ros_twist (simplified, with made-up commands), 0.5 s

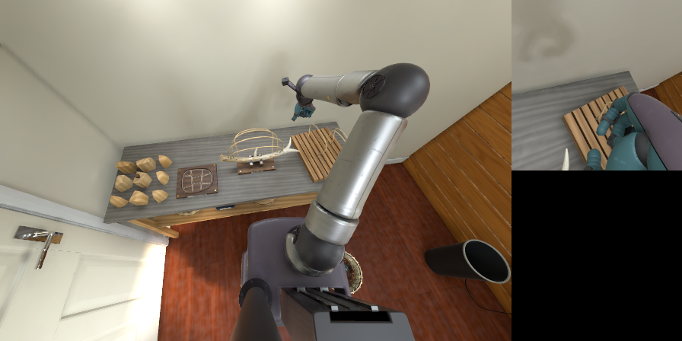R 653 -47 259, -10 21 -97, 74 -64 -21, 9, tips 18 30 106, 18 64 108, 6 43 74, -10 40 66, -22 39 59. Base. Head 0 60. Camera 10 153 865, 50 0 -87, 0 -100 0

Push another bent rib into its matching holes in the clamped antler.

twist: {linear: {x: -0.003, y: -0.152, z: -0.045}, angular: {x: -0.07, y: -0.24, z: -0.61}}
gripper: {position: 0.009}
thumb: {thumb_x: 0.000, thumb_y: 0.000, thumb_z: 0.000}
index: {index_x: 0.000, index_y: 0.000, index_z: 0.000}
middle: {middle_x: 0.000, middle_y: 0.000, middle_z: 0.000}
ring: {ring_x: 0.000, ring_y: 0.000, ring_z: 0.000}
little: {little_x: 0.000, little_y: 0.000, little_z: 0.000}
cmd_vel: {linear: {x: 0.000, y: 0.000}, angular: {z: 0.000}}
head: {pan: 0.00, tilt: 0.00}
